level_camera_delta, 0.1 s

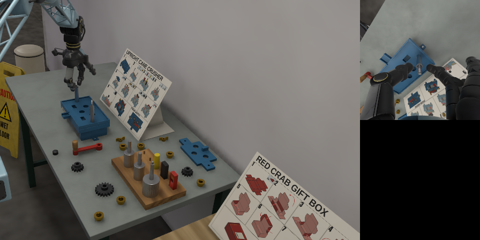R -395 805 1567, 1 100 4, 27 -4 96, 33, tips 0 -30 175, 30 114 165, 0 27 178, -30 119 162. Base. Camera 973, 5 52 85, 100 -10 0

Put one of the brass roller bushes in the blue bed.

R500485500500500500499t500500500i500510493m500500500r500506495 B500500500
